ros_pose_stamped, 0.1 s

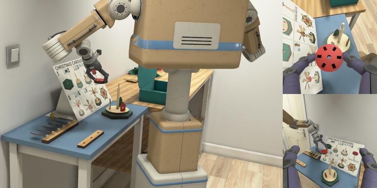R 400 -111 1252, 12 99 -7, 99 -12 -2, 126, tips 0 -74 146, 0 74 147. L 393 258 1007, 45 -45 -77, -71 -70 0, 53, tips 0 33 145, 0 -36 146. Base. Camera -1459 659 1467, 91 -31 -27, -30 -95 7
right_pose: {position: {x: 0.4002, y: -0.1112, z: 1.2524}, orientation: {x: -0.553, y: -0.480, z: -0.505, w: 0.457}}
right_gripper: {position: 0.1261}
right_thumb: {thumb_x: 0.0000, thumb_y: -0.0744, thumb_z: 0.1461}
right_index: {index_x: 0.0000, index_y: 0.0736, index_z: 0.1467}
left_pose: {position: {x: 0.3932, y: 0.2582, z: 1.0071}, orientation: {x: 0.867, y: -0.362, z: 0.316, w: 0.130}}
left_gripper: {position: 0.0527}
left_thumb: {thumb_x: 0.0000, thumb_y: 0.0334, thumb_z: 0.1455}
left_index: {index_x: 0.0000, index_y: -0.0358, index_z: 0.1462}
base: {forward: 0.0000, left: 0.0000, turn_left: 0.000}

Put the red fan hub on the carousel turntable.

right_pose: {position: {x: 0.4003, y: -0.1115, z: 1.2524}, orientation: {x: -0.552, y: -0.480, z: -0.506, w: 0.457}}
left_pose: {position: {x: 0.4067, y: 0.2212, z: 1.0076}, orientation: {x: 0.837, y: -0.429, z: 0.304, w: 0.154}}
left_gripper: {position: 0.0378}
left_thumb: {thumb_x: 0.0000, thumb_y: 0.0055, thumb_z: 0.1360}
left_index: {index_x: 0.0000, index_y: 0.0054, index_z: 0.1312}
base: {forward: 0.0000, left: 0.0001, turn_left: 0.000}
